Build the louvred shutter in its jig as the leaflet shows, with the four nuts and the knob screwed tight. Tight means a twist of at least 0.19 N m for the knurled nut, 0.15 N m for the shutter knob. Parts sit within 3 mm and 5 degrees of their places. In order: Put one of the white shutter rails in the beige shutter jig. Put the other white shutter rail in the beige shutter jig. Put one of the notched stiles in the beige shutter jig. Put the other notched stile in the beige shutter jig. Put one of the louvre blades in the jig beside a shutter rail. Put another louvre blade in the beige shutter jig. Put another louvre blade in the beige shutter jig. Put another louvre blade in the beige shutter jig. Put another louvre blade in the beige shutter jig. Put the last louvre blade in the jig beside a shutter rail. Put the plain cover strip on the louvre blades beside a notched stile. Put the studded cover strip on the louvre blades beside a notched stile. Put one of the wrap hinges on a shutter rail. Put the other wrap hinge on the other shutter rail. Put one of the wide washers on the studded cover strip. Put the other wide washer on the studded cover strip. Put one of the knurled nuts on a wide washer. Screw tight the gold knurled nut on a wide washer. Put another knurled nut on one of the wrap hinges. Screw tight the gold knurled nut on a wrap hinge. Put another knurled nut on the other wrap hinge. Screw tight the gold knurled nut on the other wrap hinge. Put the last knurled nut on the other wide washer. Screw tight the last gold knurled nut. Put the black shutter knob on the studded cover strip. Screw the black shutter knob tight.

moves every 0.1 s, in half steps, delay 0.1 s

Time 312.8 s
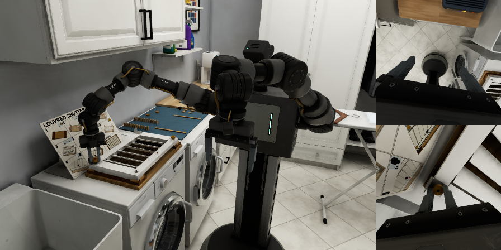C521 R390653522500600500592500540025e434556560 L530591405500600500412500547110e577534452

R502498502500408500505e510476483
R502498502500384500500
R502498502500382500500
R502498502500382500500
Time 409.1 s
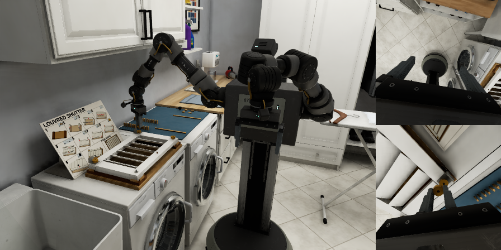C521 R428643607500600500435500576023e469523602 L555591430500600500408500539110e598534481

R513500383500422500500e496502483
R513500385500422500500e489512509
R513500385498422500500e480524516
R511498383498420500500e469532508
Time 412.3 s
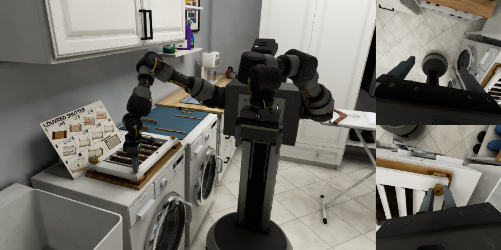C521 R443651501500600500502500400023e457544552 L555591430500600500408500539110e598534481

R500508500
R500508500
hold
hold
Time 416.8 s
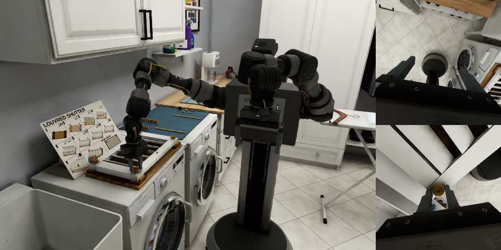C521 R443653501500600500573500568031e452552555 L555591430500600500408500539110e598534481

R500500500500374500500
R500500500498374500500e511484493
R500498500498372500500e502496500
R502500500500372500500
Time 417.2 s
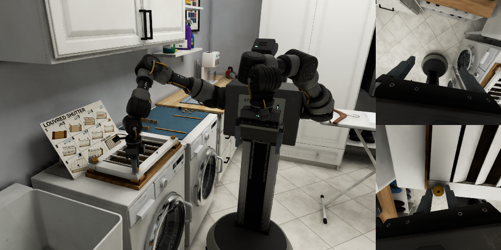C521 R442653501500600500492500600031e455548553 L555591430500600500408500539110e598534481

R502500500500374500500e500502500
R500500500500374500500e498502502
R500500500500374500500e495504506
R500500500500374500500e500498500
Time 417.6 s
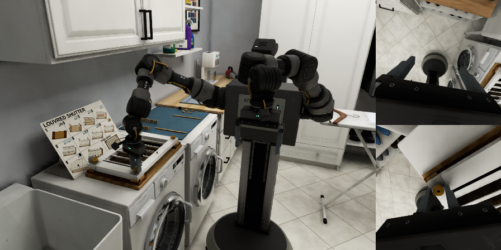C521 R443653501500600500417500556031e455548553 L555591430500600500408500539110e598534481

R500500500500372500500e500500502
R500498500498372500500e502496500
R500498500498374500500e500498502
R502500500500374500500e498502502
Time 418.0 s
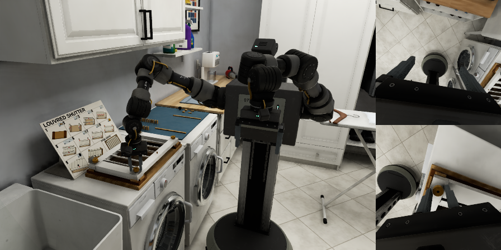C521 R442653501500600500405500470031e455547553 L555591430500600500408500539110e598534481

R502500500500374500500e500502498
R500500500500390500486
R500500500500470500500
R500500500500562500500
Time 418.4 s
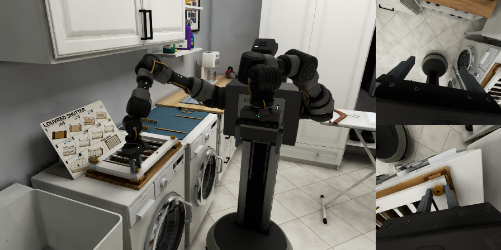C521 R443653501500600500460500408031e455547552 L555591430500600500408500539110e598534481

R500500500500616500500
R500500500500628500500e482524514
R500500500500628500500
R500500500500628500490
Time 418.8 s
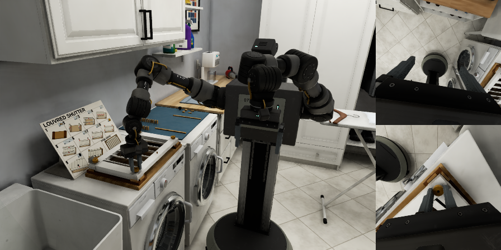C521 R443653501500600500415500448025e453550554 L555591430500600500408500539110e598534481

R500500500500628500500
R500500500500626500500e487522509
R500500500500626500500
R500500500500628500500
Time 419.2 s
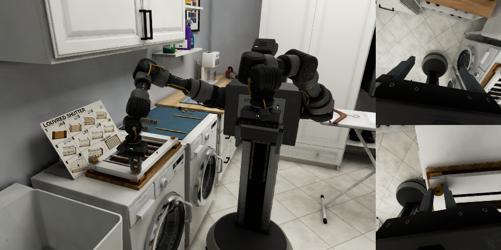C521 R443653501500600500406500534025e450554556 L555591430500600500408500539110e598534481

R500500500500628500500e489522507
R500500500500626500500
R500500500500626500500
R500500500500626500500
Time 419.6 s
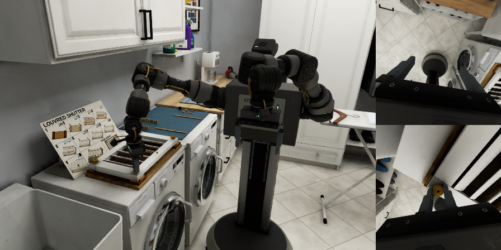C521 R443653501500600500469500595025e448558558 L555591430500600500408500539110e598534481

R500500500500628500500e498504500
R500498500500626500500
R500498500500628500500e502496498
R500498500500628500500
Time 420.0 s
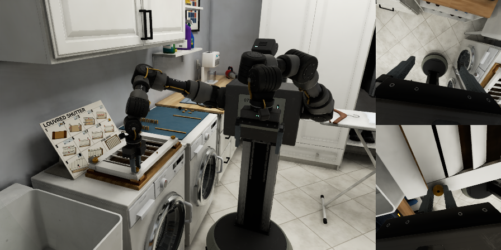C521 R443653501500600500554500584025e447559558 L555591430500600500408500539110e598534481

R500500500500626500500e502496498
R500500500500626500500
R500500500500628500500e500500500
R500498500500626500500e500498502
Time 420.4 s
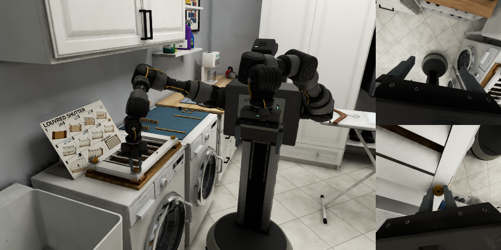C521 R443653501500600500600500510025e448559558 L555591430500600500408500539110e598534481

R500498500500626500500
R500498500500620500500
R500498500500578500500
R500498500498532500500
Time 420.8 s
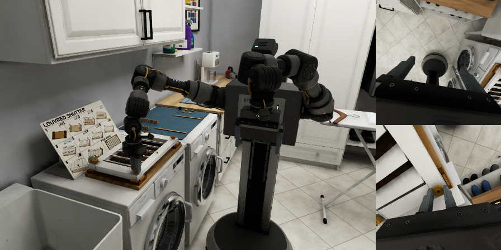C521 R443653501500600501571500430025e447560558 L555591430500600500408500539110e598534481

hold
hold
R500498500500500500500
hold
R500498500500474500515
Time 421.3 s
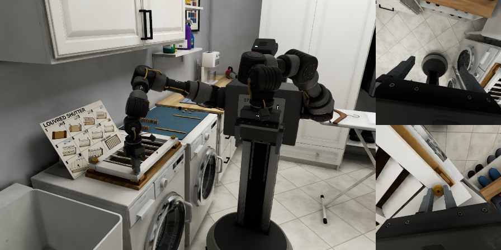C521 R443653501500600500561500421025e447561558 L555591430500600500408500539110e598534481

R500498500500426500506
R500500500500388500500
R500500500500374500500
R502500500500372500500
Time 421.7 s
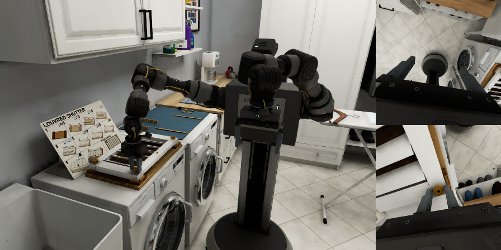C521 R442653501500600500593500464031e448559558 L555591430500600500408500539110e598534481

R502500500500374500500e506486497
R502500500500372500500
R500500500500372500500
R500498500500372500500
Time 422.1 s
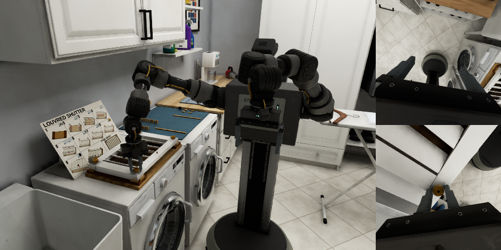C521 R443653501500600500586500551031e450555556 L555591430500600500408500539110e598534480

R500498500500374500500
R502498500500374500500
R502500500498374500500
R500500500498374500500
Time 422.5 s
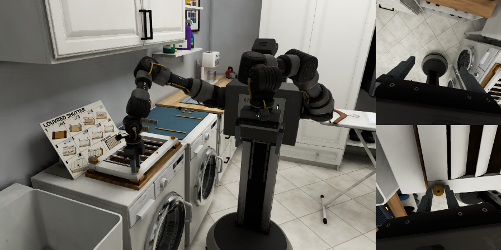C521 R443653501500600500514500599031e452551554 L555591430500600500408500539110e598534480

R500500500500374500500
R500498500500374502500e507494495
R500500500500374500500e500500502
R500500500500374500500e495506506
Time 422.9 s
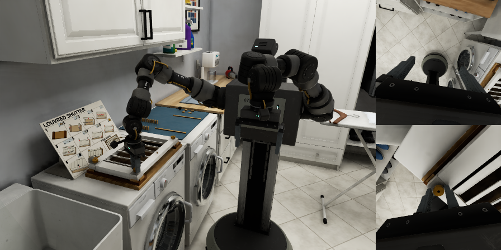C521 R443653501500600500431500573031e455547552 L555591429500600500408500539110e598534481

R500500500500374500500
R502500502500374500500e500500502
R502498500500372500500e498500502
R500500500500372500500e496504504
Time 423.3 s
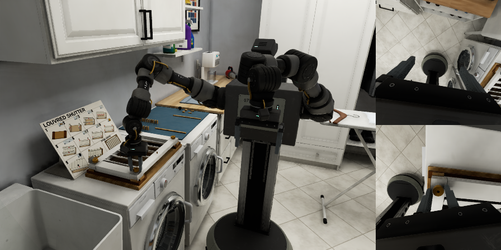C521 R443653501500600500400500492031e455547552 L555591430500600500408500539110e598534481

R500500500500374500500e500498500
R500500500500374500500e500500500
R500498500500372500500
R500500500500426500486
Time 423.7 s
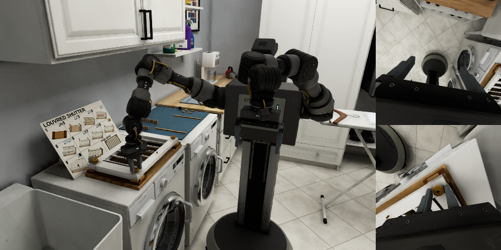C521 R443653501500600500444500417031e455547552 L555591430500600500408500539110e598534480

R502498500500522500500
R500500500500596500500
R500500500500624500500
R500500500500628500500e482524516
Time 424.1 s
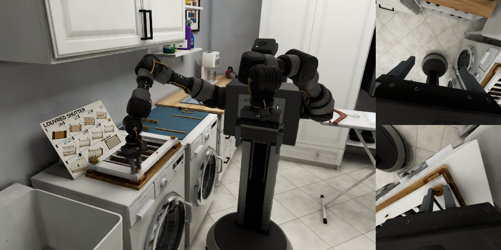C521 R443653501500600501429500430023e455548552 L555591430500600500408500539110e598534480

R500500500500628500500
R500500500500628500500
R500500500500628500500
R500500500500628500500
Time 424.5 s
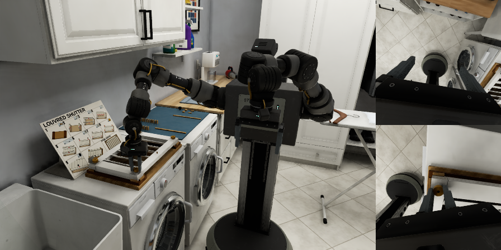C521 R443653501500600500401500513023e452552555 L555591430500600500408500539110e598534481

R500500500500628500500e484524512
R500500500500628500500
R500500500500626500500
R500500500500626500500
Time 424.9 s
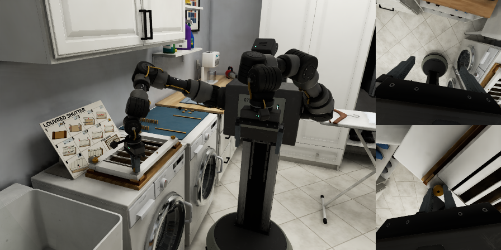C521 R443653501500600500448500586023e449556557 L555591430500600500408500539110e598534480

R500500500500626500500
R500500500500628500500
R500500500500628500500
R500500500500628500500e500502498
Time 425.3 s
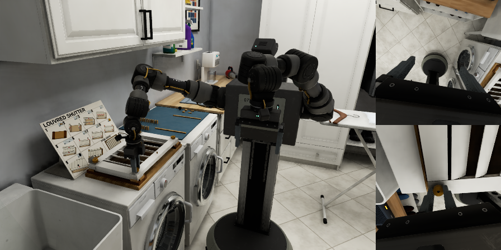C521 R443653501500600500535500594023e447559558 L555591430500600500408500539110e598534480

R500500500500626500500e504494496
R500500500500628500500
R500500498500628500500e502496498
R500500498500628500500
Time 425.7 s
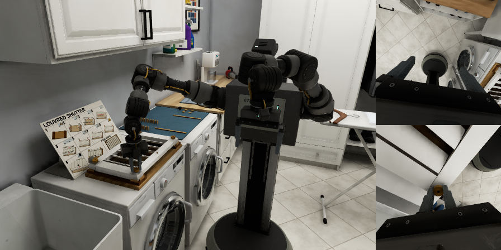C521 R443653501500600500595500532023e447560558 L555591430500600500408500539110e598535481

R500500498500626500500e500498498
R500500498500626500500
R500500498500628500500
R500500500500600500500
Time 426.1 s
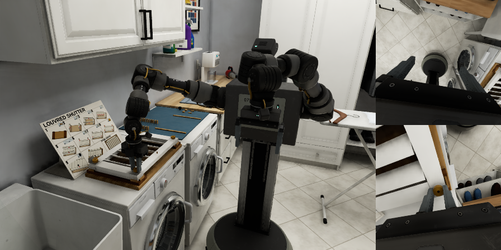C521 R443653501500600500584500446023e447560558 L555591430500600500408500539110e598534480

R498500500500552500500
hold
R498500500500502500500
hold
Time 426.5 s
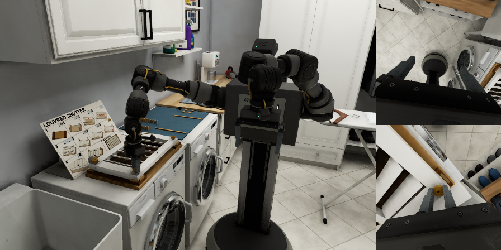C521 R443653501500600500561500421023e447561558 L555591430500600500408500539110e598534480

hold
R498500498500450500515
R498500498500400500508
R500500498500372500500
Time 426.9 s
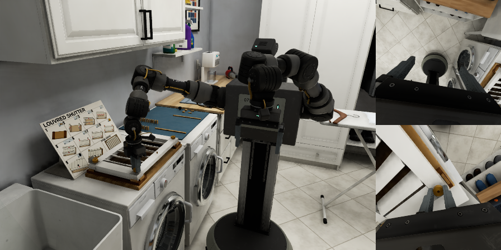C521 R443653501500600500576500435025e447561558 L555590430500600500408500539110e598534480

R500500500500370500500
R502498502500372500500
R502498502500374500500
R502498500500372500500
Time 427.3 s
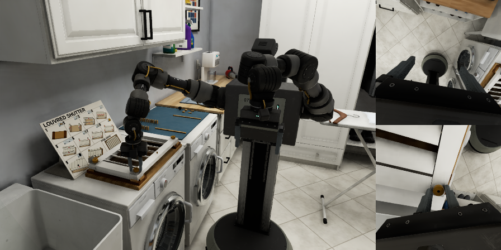C521 R443653501500600500598500519031e449556557 L555591429500600500408500539110e598534480

R500500500500372500500
R500500500500372500500
R500500500500372500500e511484493
R500498500500374500500
